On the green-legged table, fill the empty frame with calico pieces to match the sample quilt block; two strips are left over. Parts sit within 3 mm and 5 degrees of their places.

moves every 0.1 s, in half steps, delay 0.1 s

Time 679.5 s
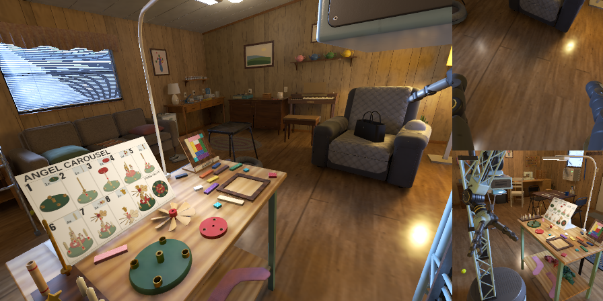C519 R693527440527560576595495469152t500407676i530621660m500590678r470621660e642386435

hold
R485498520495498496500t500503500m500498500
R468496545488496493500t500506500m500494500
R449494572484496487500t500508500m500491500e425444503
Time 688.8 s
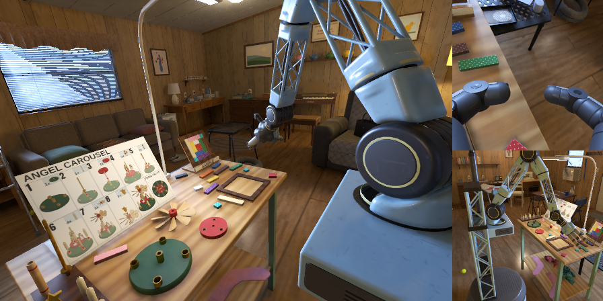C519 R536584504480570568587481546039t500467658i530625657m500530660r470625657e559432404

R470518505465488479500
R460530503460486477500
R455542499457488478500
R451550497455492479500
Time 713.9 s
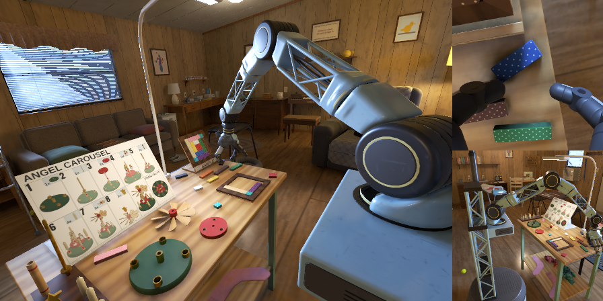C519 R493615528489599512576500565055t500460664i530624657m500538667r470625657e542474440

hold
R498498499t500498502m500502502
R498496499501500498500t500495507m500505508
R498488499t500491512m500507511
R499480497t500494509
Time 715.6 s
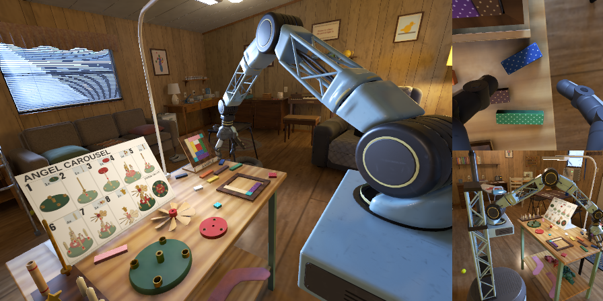C519 R491604529489599510567500574079t500448676i530624657m500550677r470625657e544470438

R471482518500450500500
R473504517500452500500
R479524513500458500500e515544532
R487538505499470502500
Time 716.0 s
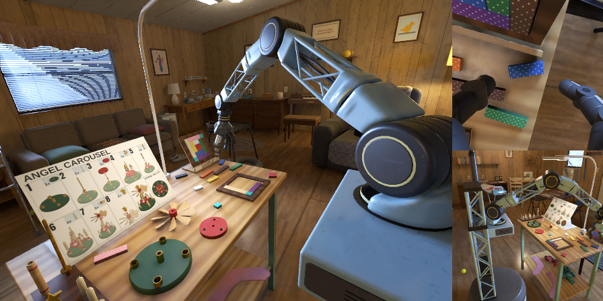C519 R485600532486599506537499593083t500445676i530624657m500552677r470625657e547474442

R493542501499480502500
R496530500499490502500
R498512499
hold
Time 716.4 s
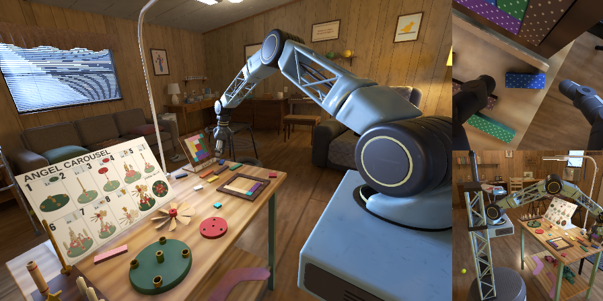C519 R483607533485599503521500598083t500445676i530624657m500552677r470625657e549481447

hold
R503512497t500502500m500498500
R508526497t500506500m500495500
R508532497
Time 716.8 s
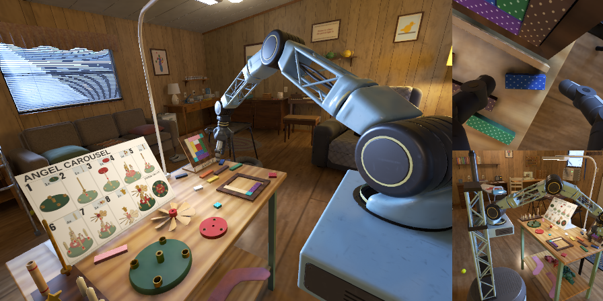C519 R484608533485599504521500598083t500445676i530624657m500552677r470625657e549481447

R505528498t500501500m500499500
R503518499t500505500i500498502m500493500r500497502
R503514499t500501500i500501500m500498500r500499500
Rt500502500i500500501m500495499
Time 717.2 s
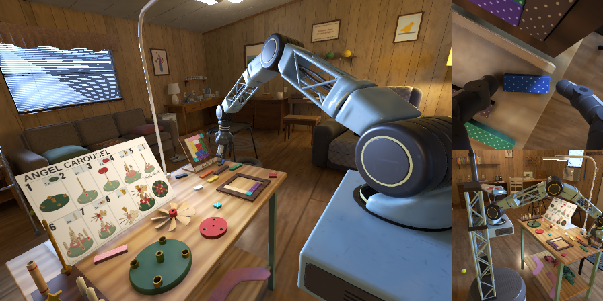C519 R485614532485599503521500598074t500450676i530624657m500547677r470624658e549484448

Ri500501499m500501500r500502498
hold
Rr500501500
Rt500502497m500499497
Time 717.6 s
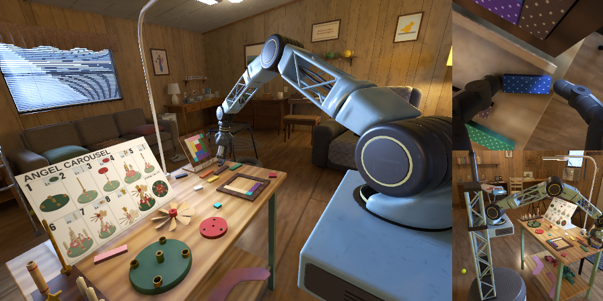C519 R485615532485599503521500598070t500451676i530622659m500545677r470624657e549484448

R500504500t500505493m500496493
R500506500500498500500t500505493m500496493
Rt500501499i500503497m500498499
R499504502t500503499i500500499m500495499r500497503
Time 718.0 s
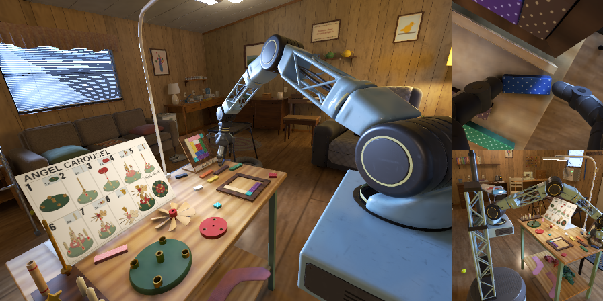C519 R485615532485599503521500598061t500456670i530621660m500541671r470625657e549485448

Rt500501499i500504496m500500499r500500499
R500504500t500502499i500504497m500496498r500499501
Rt500502500i500501499r500497503
Rt500503499i500498502m500495498r500496504
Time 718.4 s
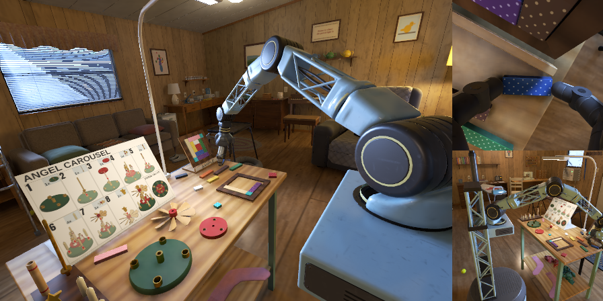C519 R485616532485599503520500598060t500457669i530619662m500540670r470621660e549485449

Ri500495504m500496499r500495504
Ri500494505r500495504
R503500497500506500500m500496499r500497502
R506500496500512500500
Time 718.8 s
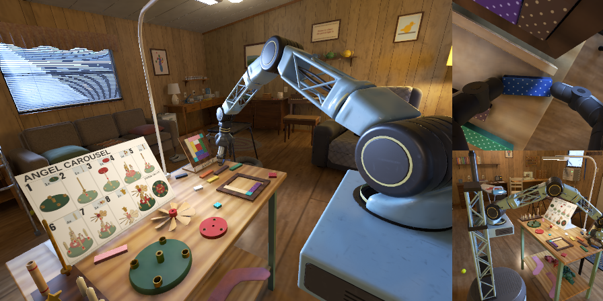C519 R485616532485599503520500598058t500457669i530616664m500539670r470615665e549485449

R509500493500520500500
R513502490500528500500
R516502487500532500500t500502499i500501499m500497499
R517502490500534500500m500498499
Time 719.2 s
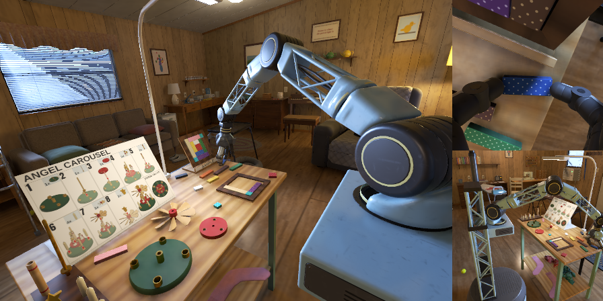C519 R487616531485599505533500594057t500458669i530613667m500539669r470610669e548482447

R517502490500534500500i500502498r500505496
R515500489500534500500t500501500i500504497r500506495
R518500488501534498500i500506495m500499500r500507494
R515502489499532497500i500507494r500508494
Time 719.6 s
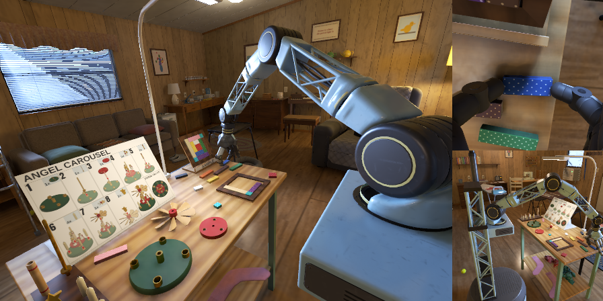C519 R490616529486599509555500583058t500458668i530611668m500539669r470610669e546477443

R510500491500524500500t500501500i500507494r500509493
R509500495500516500500t500500499i500508494m500499500r500509493
R505500498500508500500t500499500i500508493
Ri500507494m500500501r500506495
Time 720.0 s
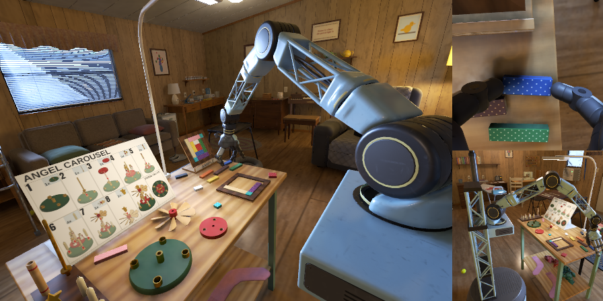C519 R493616527489599511570500572058t500458668i530614666m500539669r470616665e543474440

Ri500505495
Ri500506495
Ri500505496
Ri500501499r500501500
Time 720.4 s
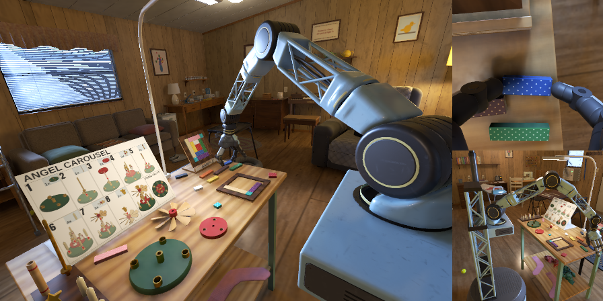C519 R493616527489599511570500571060t500457668i530618663m500540670r470621661e543474440

R498498499i500498502r500499500
R498494499t500499501m500501501
R500488500t500499502i500498502m500501502
R503482499t500498504i500501500m500503504r500502499
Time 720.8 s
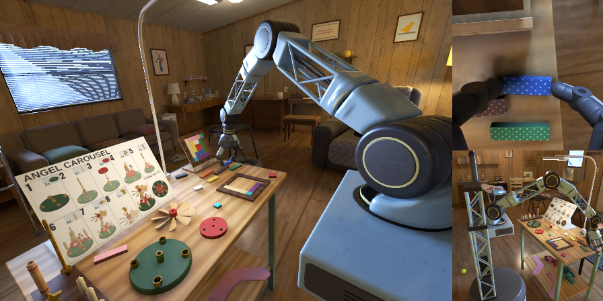C519 R493615527489599511570500571061t500456669i530617663m500541670r470619661e543474440

R501474498t500497506i500504497m500505507r500503498
R500470500i500506495r500503498
R499470502t500498503i500506495r500502498
R500482500
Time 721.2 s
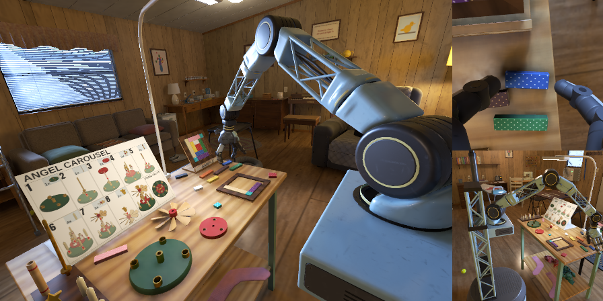C519 R493610527489599511570500571071t500452674i530621660m500546677r470622660e543471439

R500494500i500502498
Rr500503497
hold
R500498500500502500500t500502497i500502498m500498497r500503497
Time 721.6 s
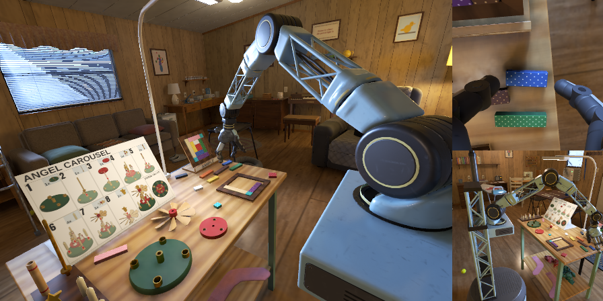C519 R493609527489599511570500571072t500451675i530622659m500546677r470622660e543470438

R499490502498510499500t500506492i500503497m500495492
R500482504494520500500t500509488m500492488r500503497e494500498
R502474505492532499500t500510485m500491486e492498494
R506472507492542499500t500510489m500491490
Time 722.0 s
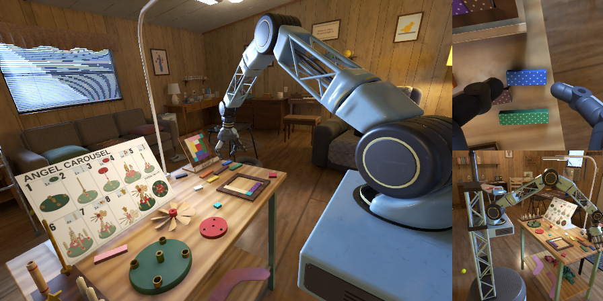C519 R493606528490599510577502564056t500459666i530621660m500538667r470621660e543470437

R505476504492548499500t500504501i500502498m500499502r500502498
R506488500494548500500t500493507i500504497m500501499r500504496
R508498501494548498500t500495502m500498498r500504496
R508504501494548498500t500499495m500498496
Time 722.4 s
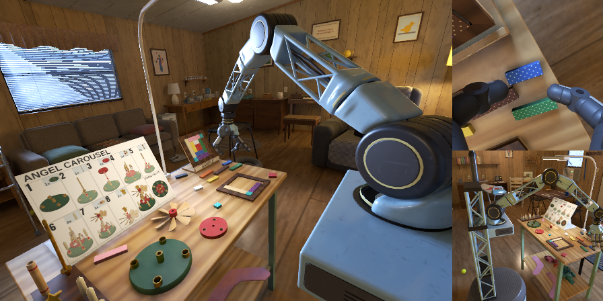C519 R495602528493600507594504534048t500463663i530622659m500534662r470620661e539469435

R505508504493548497500t500505495m500497499
R503512508493548497500t500501498m500499499
R501512509493550495500t500501500i500497503m500496499r500503498
R500512506495550496500t500499499i500501500m500499500r500505496
